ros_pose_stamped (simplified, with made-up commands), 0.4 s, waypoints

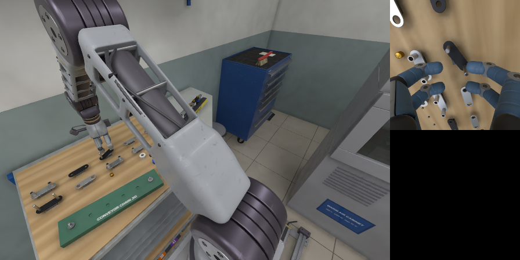R 890 21 73, 1 0 -100, 97 -26 1, 34, tips 18 -25 131, 18 25 130, -18 25 131, -18 -25 131. Base. Camera 242 127 604, 51 -57 -65, -74 -67 0
pose: {position: {x: 0.8902, y: 0.0209, z: 0.0734}, orientation: {x: 0.793, y: 0.610, z: 0.004, w: 0.002}}
gripper: {position: 0.0336}
thumb: {thumb_x: 0.0184, thumb_y: -0.0249, thumb_z: 0.1308}
index: {index_x: 0.0184, index_y: 0.0247, index_z: 0.1304}
middle: {middle_x: -0.0184, middle_y: 0.0247, middle_z: 0.1307}
ring: {ring_x: -0.0184, ring_y: -0.0247, ring_z: 0.1306}
base: {forward: 0.0000, left: 0.0000, turn_left: 0.000}

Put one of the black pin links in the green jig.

pose: {position: {x: 0.8932, y: 0.0261, z: 0.0723}, orientation: {x: 0.721, y: 0.693, z: 0.004, w: 0.002}}
gripper: {position: 0.0338}
thumb: {thumb_x: 0.0184, thumb_y: -0.0245, thumb_z: 0.1309}
index: {index_x: 0.0184, index_y: 0.0240, index_z: 0.1305}
middle: {middle_x: -0.0184, middle_y: 0.0249, middle_z: 0.1306}
ring: {ring_x: -0.0184, ring_y: -0.0249, ring_z: 0.1306}
